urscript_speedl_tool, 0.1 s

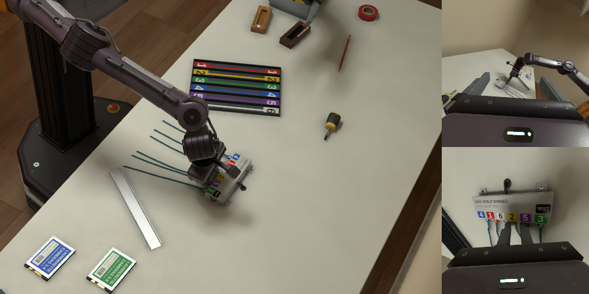R 79 1490 1163, 19 93 32, -45 37 -81, 19. L 263 1212 1503, -32 7 -95, -87 -42 26, 110. Camera 2309, 5 76 64, 100 -7 0

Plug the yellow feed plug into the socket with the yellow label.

speedl(in_tool([0.000, 0.000, 0.000, 0.00, 0.00, 0.00]), a=5) # right
rq_move(198) # right
speedl(in_tool([0.000, 0.000, 0.000, 0.00, 0.00, 0.00]), a=5) # left
rq_move(0) # left
